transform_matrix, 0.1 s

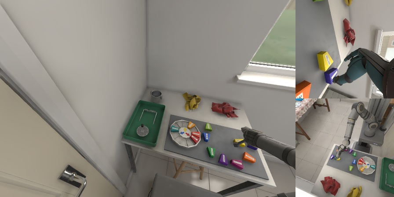R 497 -287 79, 5 -58 -81, 100 7 1, 39, tips 13 3 104, 12 74 105, 5 37 62. Base. Camera 19 182 704, 70 21 -69, 29 -96 0
matrix: -0.057 0.997 0.047 0.497 0.811 0.074 -0.580 -0.287 -0.582 0.005 -0.813 0.079; gripper: 0.039; thumb: 0.013 0.003 0.104; index: 0.012 0.074 0.105; middle: 0.005 0.037 0.062
base: 0.000 0.000 0.000

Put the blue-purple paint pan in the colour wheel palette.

matrix: 0.117 0.989 -0.087 0.502 0.798 -0.146 -0.584 -0.327 -0.591 -0.001 -0.807 0.076; middle: 0.005 0.036 0.062
